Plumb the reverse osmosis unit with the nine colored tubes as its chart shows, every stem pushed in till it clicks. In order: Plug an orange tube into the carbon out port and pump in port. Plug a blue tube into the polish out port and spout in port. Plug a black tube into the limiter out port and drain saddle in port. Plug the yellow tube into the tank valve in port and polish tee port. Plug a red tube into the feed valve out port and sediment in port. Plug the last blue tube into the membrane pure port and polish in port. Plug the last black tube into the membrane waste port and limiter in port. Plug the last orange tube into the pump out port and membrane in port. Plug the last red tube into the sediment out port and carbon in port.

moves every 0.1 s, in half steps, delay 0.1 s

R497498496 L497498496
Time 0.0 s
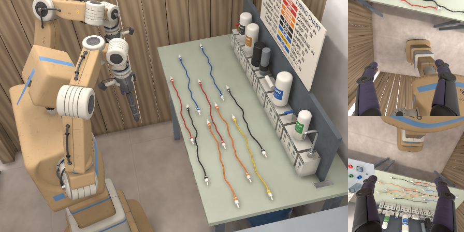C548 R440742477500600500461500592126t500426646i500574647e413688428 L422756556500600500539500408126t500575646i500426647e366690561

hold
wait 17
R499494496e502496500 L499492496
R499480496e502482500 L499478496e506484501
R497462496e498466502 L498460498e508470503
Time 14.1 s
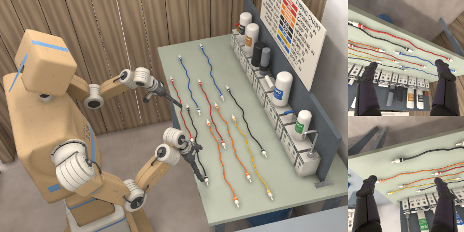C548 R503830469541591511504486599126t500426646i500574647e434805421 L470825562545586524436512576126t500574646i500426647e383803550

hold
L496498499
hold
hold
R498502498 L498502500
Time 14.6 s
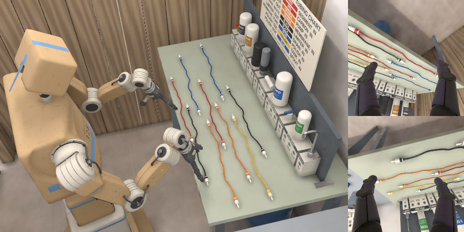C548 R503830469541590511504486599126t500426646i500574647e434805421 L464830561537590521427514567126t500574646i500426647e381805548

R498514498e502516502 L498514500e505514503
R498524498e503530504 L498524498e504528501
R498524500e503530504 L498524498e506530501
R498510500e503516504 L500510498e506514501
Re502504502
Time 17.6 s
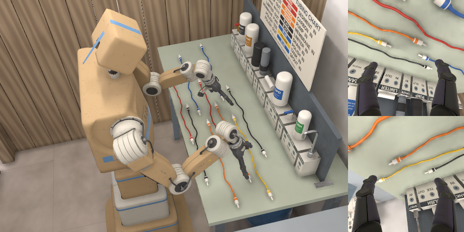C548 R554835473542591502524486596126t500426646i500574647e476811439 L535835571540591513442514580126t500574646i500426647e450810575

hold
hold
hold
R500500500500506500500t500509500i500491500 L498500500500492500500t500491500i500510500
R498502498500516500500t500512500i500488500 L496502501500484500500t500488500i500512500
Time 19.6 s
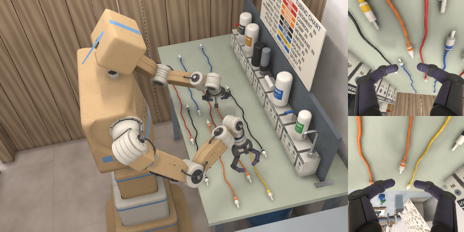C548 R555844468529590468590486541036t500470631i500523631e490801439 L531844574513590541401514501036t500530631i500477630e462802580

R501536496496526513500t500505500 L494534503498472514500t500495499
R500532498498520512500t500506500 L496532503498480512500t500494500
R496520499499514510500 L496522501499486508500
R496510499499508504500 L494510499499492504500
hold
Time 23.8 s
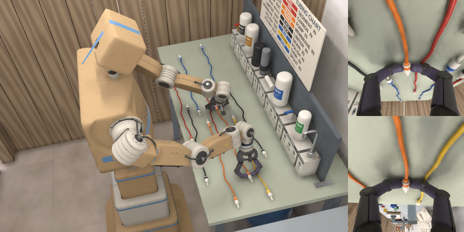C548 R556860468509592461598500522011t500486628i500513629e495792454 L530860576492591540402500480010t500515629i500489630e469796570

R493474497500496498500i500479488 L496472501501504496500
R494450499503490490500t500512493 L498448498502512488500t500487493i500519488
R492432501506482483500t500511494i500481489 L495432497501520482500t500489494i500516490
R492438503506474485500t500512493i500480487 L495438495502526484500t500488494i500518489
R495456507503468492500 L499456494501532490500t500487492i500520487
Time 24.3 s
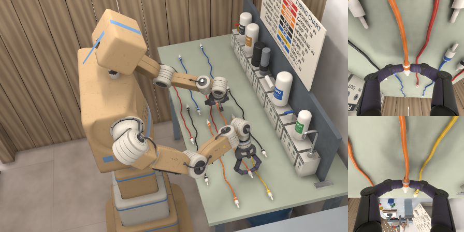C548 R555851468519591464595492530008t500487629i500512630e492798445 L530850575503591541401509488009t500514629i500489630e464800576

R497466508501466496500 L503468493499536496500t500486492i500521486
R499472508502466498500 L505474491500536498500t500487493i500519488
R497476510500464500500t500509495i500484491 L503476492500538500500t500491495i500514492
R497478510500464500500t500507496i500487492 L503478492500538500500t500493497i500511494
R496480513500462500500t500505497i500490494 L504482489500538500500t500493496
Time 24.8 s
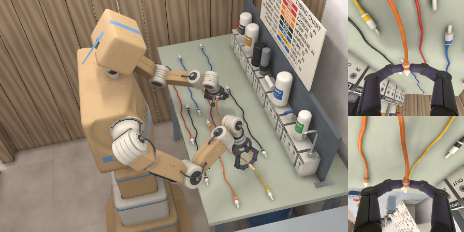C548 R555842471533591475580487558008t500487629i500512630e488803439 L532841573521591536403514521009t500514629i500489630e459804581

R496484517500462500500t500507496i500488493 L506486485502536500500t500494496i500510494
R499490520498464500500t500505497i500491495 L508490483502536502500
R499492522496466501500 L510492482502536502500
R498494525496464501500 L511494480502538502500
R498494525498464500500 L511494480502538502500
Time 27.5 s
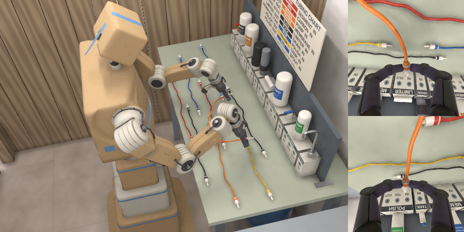C548 R556837504540591507494495600009t500486629i500512630e483806460 L543837573541591509469505595009t500514629i500489630e458807583

B513555499
B514559499
B515562499
B516566499
L498498500 B516568499
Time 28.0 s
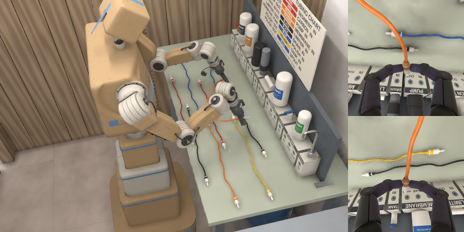C548 R558837536540591507495494600009t500486629i500512630e484806490 L544837605541591508469505595009t500514629i500489630e459807614

B516568499
B517568499
B516566499
B515563499
B515562499
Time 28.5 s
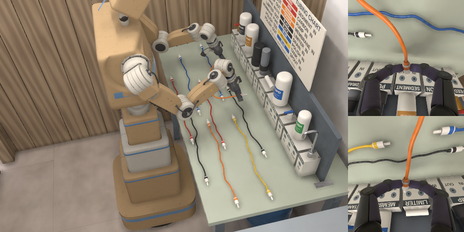C548 R559837570540591507495495600009t500486629i500512630e486806528 L546837640541591508469505595009t500514629i500489630e462807652

B514557500
B512550500
R497498494 B511545499
B509538499
B507531500
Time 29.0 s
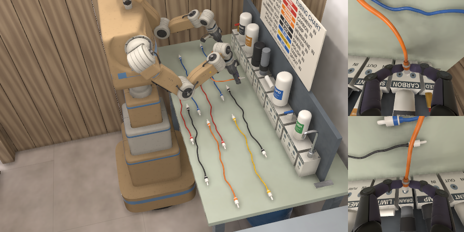C548 R561837603540591506495495600009t500486629i500512630e487806559 L548837672541591508470506595009t500514629i500489630e464807682

B506524500
B504515499
B501507500
hold
hold
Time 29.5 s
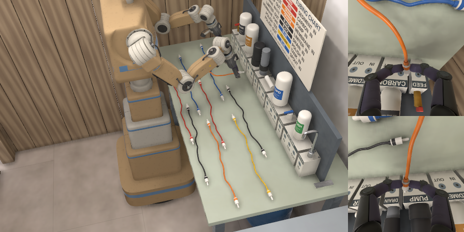C548 R562837612540591507495495600009t500486629i500512630e488806570 L549837681541591508470505595009t500514629i500489630e464807694

hold
hold
L498496500
hold
hold
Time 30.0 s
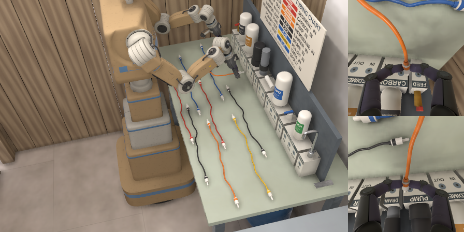C548 R562837612540591507495495600009t500486629i500512630e488806570 L549837681541591508470505595009t500514629i500489630e464807694

hold
hold
L498498500
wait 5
R506498513504496501500 L512496488498504500500
R516498530506492501500 L529498476494508499500
R520504544512486502500 L540504466488512498500
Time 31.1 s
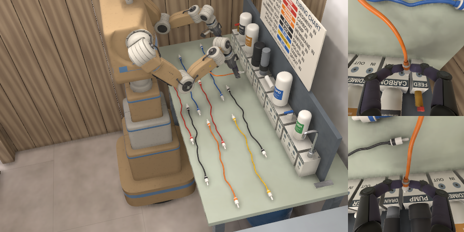C548 R562837613540591508494493600009t500486629i500512630e488805571 L550837680541591507471506595009t500514629i500489630e465806693

R518510552517482504500t500506497i500490495 L540512456482516499500t500493497i500512493
R511518547517482504500t500508496i500488494 L530518455482518499500t500491496i500514491
R505522538514484502500t500509495i500486492 L521522463486516498500t500490495i500516490
R504520526508490501500t500511494i500484490 L513522476492510497500t500489494i500518488
R504514514t500512493i500482489 L508516487t500488492i500520486
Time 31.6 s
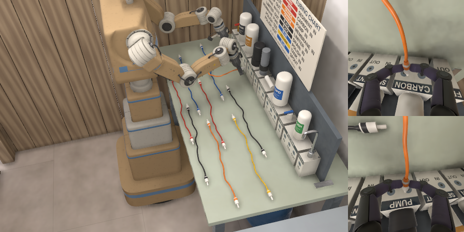C548 R567842625534591525481481596009t500486629i500512630e491801576 L560841669541591489484519597009t500514630i500489630e471801688

R503508504502500500500t500511493i500483489 L503508495t500488493i500519487
Rt500509495i500485491 Lt500492496i500514492
Rt500505497i500490495 Lt500494497i500511494
Ri500491495
hold
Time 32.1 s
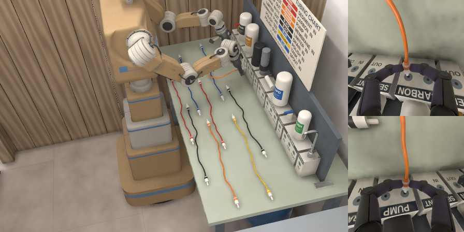C548 R568844627533590527479479596009t500487629i500512630e492800576 L561844667542590487486521597009t500514630i500489630e472801688

hold
hold
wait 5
R502496502499504504500 L502496502498498502500
R507494503499506508500 L507494503499496504500
R508494503499504506500 L510494503
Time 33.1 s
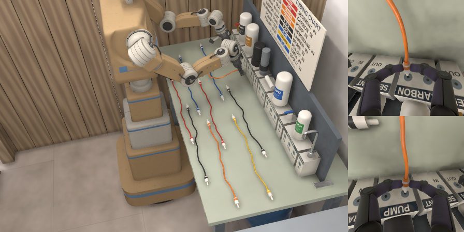C548 R568844627533591526481479596009t500486629i500512630e493800577 L562844667541590487485521597009t500514630i500489630e472800688

R508496501 L510496503
R508496501 L508498503
R508498501 L508496503500500500500
L504496501
Lt500493496i500512493
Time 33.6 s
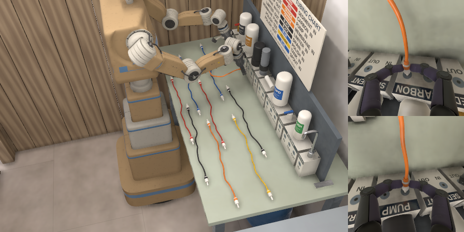C548 R571844628530592525483479596009t500486629i500512630e496796578 L565844668540591487484521596009t500514630i500489630e476797689

Lt500491495i500514491
Lt500490494i500516490
Lt500488493i500518488
Lt500487493i500520487
Lt500486492i500521485
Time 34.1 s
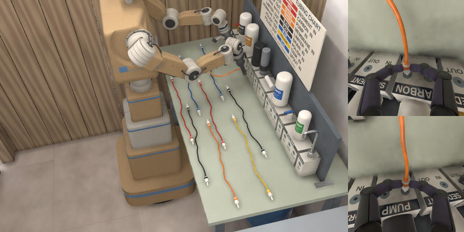C548 R571844628530592525483479596009t500486629i500512630e496796578 L565844668540591487484521596009t500514629i500489630e476796689

R498496500
hold
hold
hold
R504496501 L506496501
R508496503 L512496502
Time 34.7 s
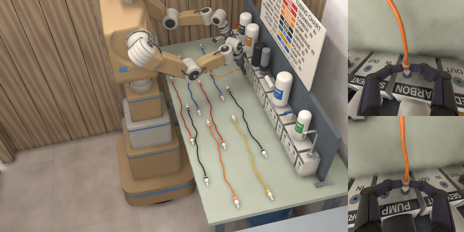C548 R571844628530592525483479596009t500486629i500512630e497795578 L565844668540591487484521596009t500514629i500489630e476796689

R514496502t500506497i500490495 L517494504
R516496502t500508496i500488494 L517494504
R516496502t500509495i500486492 L519494503
R517496504t500510494i500484490 L521494503
R517494504t500512493i500482489
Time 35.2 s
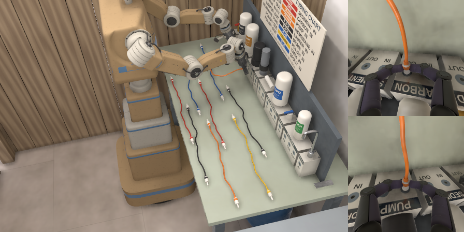C548 R574844629530592525483479596009t500486629i500512630e500792579 L568844669540591487484521596008t500514629i500489630e479793689

R512494502t500513493i500480488 L512494502
R502494500 L506494501
R494494499t500513492 L498494500
R492494499
hold
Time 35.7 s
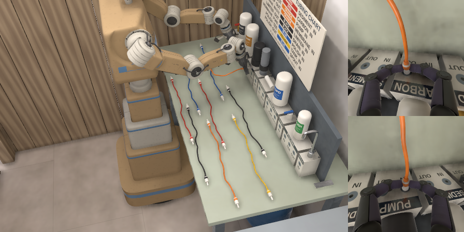C548 R575844629530592525483479596008t500487629i500511630e500792579 L568844669540591487484521596008t500514629i500489630e479793689

Rt500510494i500485490
Ri500484490
R496496499t500508495i500487492 Lt500490494i500517490
Rt500503499i500495498 Lt500496498i500506497
Rt500499500i500501500 Lt500501500i500499500
Rt500497500i500503500 Lt500503500i500497500
Rt500497499i500503499 Lt500503500i500497500
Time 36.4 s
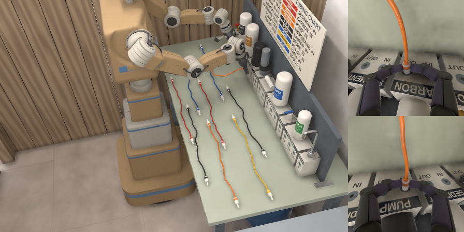C548 R574844629530592525483479596012t500485630i500513631e499792579 L568844669540591487484521596012t500515630i500488630e478794689

hold
Ri500502500
Lt500499500i500498500
R496494499t500500501 L494494501
R493480493500502498500 L491482505500498500500t500500501
R489468481500506498500 L482468515500494500500
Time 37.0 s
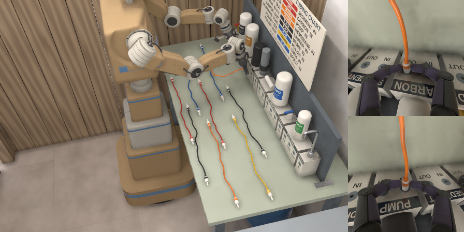C548 R574844629530592525483479596017t500482629i500516630e499793579 L568844669540591487484521596016t500517629i500484630e478794689

R482466458498516498500i500501500 L466466531502484500500
R475472437495524497500 L455472549506476499500
R473478427495530497500 L448480560506470499500
R473484425493532497500 L446484562506466501500
R473488423493532495500 L445486565506466501500
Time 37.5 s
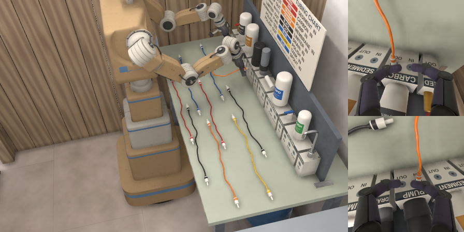C548 R570837616537591518499481598018t500482630i500517630e492801574 L559837680542591496468519593017t500517630i500484630e470802691

R473488425493532495500 L447488564506466501500
R477488439495528497500 L455490551506472499500
R485492456496520499500 L469492535504480499500
R492496475 L483496521502488502500
hold
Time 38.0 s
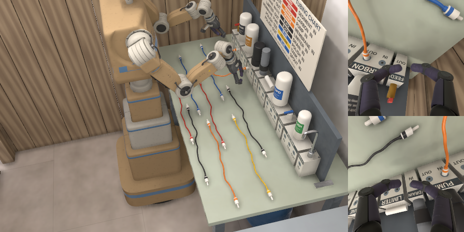C548 R564834598543590503524486596018t500482630i500517630e486808565 L547834694542590512444515581017t500517630i500484630e462808698

L498498500
hold
B499501500
B490503500
R496496501 B476506500
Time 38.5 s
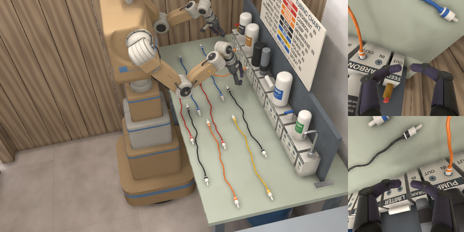C548 R564834597543590502525486596018t500482630i500517630e486808564 L546834695540591513443514581017t500517630i500484630e461808698

B466508500
B464508500
B472506500
hold
hold
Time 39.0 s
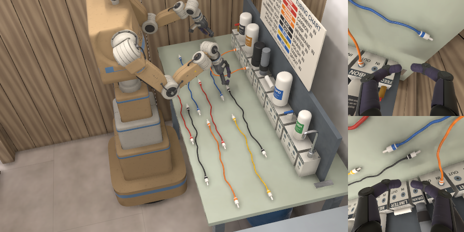C548 R547833598543590502525486596018t500482630i500517630e470808565 L529833696541590513443515581017t500517630i500484630e446808699

hold
hold
hold
hold
hold
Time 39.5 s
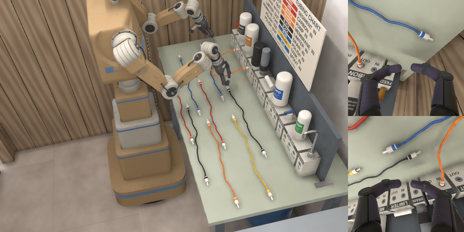C548 R548834598543590502525486596018t500482630i500517630e470808565 L530834696541590513443514581017t500517630i500484630e445808699

hold
hold
hold
R494500499500508500500t500496500i500504500 L494500501500492500500t500504500i500495501
R493504497500516500500 L492504501500484500500
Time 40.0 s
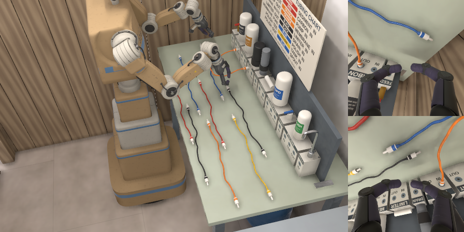C548 R548834598543590502525486596018t500482630i500517630e470808565 L530834696540591513443514581017t500517630i500484630e445808699

R493506497500524500500 L490506503500476500500i500496500
R491508495500530500500 L491508505500470498500
R489508496502534498500 L491508505500468498500
R489508496502534498500 L489508506500468500500
R489510496500534500500 L487510506500466500500
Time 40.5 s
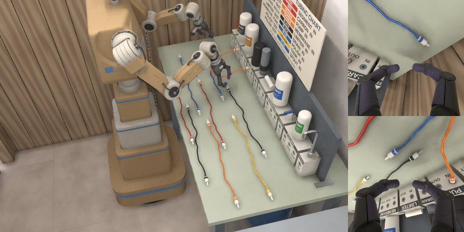C548 R546836597542590493544486589025t500479630i500521630e472807561 L528837697538590521427515567026t500521630i500479631e446807704

R489510496500536500500 L489510506500466500500
R490508497500534500500 L490508503500468500500
R492508497502534500500 L488508504500468500500
R489510496502534500500 L489508506500466498500
R489508496500534500500 L489508506500466498500
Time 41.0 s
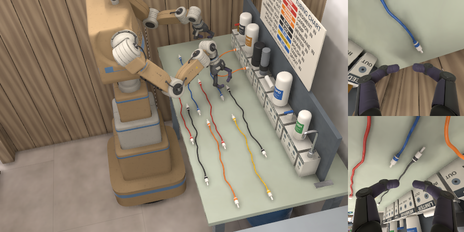C548 R544840596538590479573485567025t500479630i500521630e476804561 L525840699528590532409515539026t500521630i500479630e448805706

R491508495500534500500 L487510506500466500500
R492510497500532500500 L488510504500468500500
R489512496500534502500 L488512504500468502500
R491516495501532504500 L490516503501468504500
R492528497497530508500 L491528505499470508500
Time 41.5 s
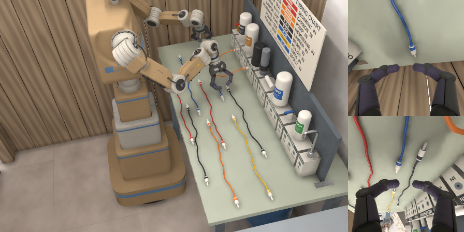C548 R542843594530590469589485543025t500479630i500521630e479802564 L523843701518590539402515511026t500521630i500479630e452803706

R492536497496528513500 L491536505500474514500
R493532497498522512500 L492532503500478514500
R493524497497516510500 L494524501499484510500
R495510497 L494510499499492504500
R496500499500502502500
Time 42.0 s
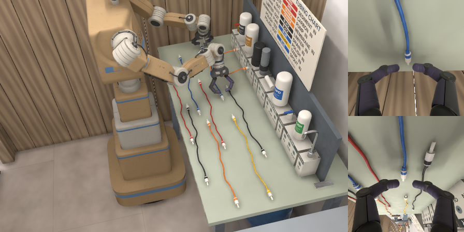C548 R540852593511591460598496518025t500479630i500521630e481797572 L521853702497591541401504485026t500521630i500479630e457799700

hold
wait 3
R498498498
hold
hold
hold
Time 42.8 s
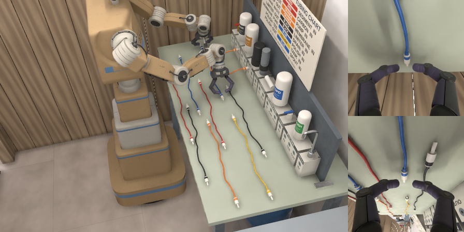C548 R540853593510591460598497517025t500479630i500521630e481797573 L520853702497591541401504484026t500521630i500479630e457799699

R495510497500500502500t500503500i500498500 L496512499500500502500t500498500i500502500
R495524495501502504500t500505499i500495498 L493526497499500506500
R495528497t500502500i500499500 L493528497
R496522499500500502500t500499501 L496520499498500502500
R496514499t500498501 L496514501
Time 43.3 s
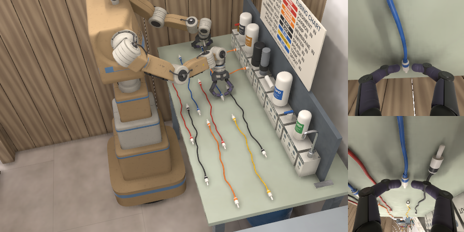C548 R539858592507591460599499516020t500482630i500518630e481797574 L520859702494591540401500484023t500519630i500481630e458798698

R498508500500500500500 L498506500
L498502498
hold
R498500498 Lt500501500i500502500
Ri500500501 Lt500498499i500505498
Rt500505501i500496501 Lt500496498i500509497
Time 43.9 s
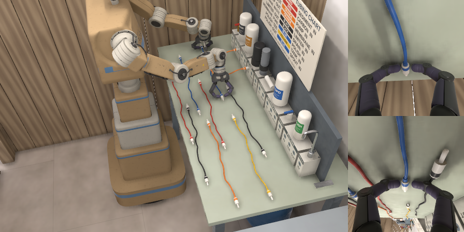C548 R539860593507591460599500516022t500481630i500519630e481796576 L520860702493591540401500484021t500519629i500482629e458798697

Lt500491496i500514493
Ri500495500 Lt500487494i500518490
Rt500503500i500495500 Lt500490496i500514493
Rt500497500i500500501 Lt500493498i500509496
Rt500503497i500493496 L496498501t500496499i500507498
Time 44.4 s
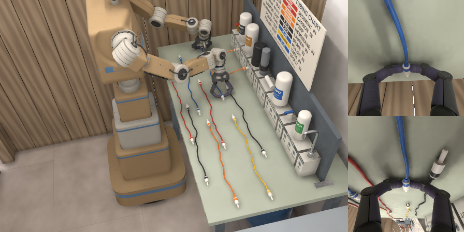C548 R539860593507591460599500516012t500486630i500514630e481796575 L520860702493591540401500484010t500514628i500488628e458798697

Rt500508495i500485491 Lt500494498i500509496
Rt500513492i500480487 Lt500493497i500512494
R498496498t500508496i500487493 L496498501t500491496i500514492
R498484498500500498500t500506498i500491496 L496492501t500490495i500516491
R496470499501496496500t500505499i500492497 L496482501t500489494i500518489
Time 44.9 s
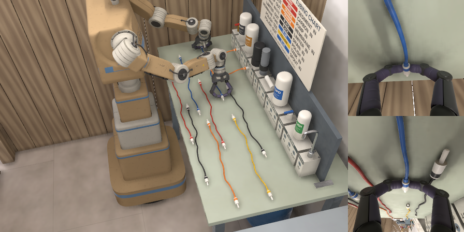C548 R539860593507591460599500516009t500486628i500512629e481796575 L520860702493591540401500484009t500514628i500488628e458798697

R496450501503490490500t500505498 L498466500501502494500t500492496i500513492
R496436503504482483500t500506497i500490495 L498452498502506488500t500496498i500508496
R497442505504474485500t500507496i500488493 L496446499502510486500
R495454507503470490500t500509495i500486492 L496446499502512486500t500494497i500510494
R497466508501468496500t500510494i500484490 L497458496501516490500t500493496i500512493
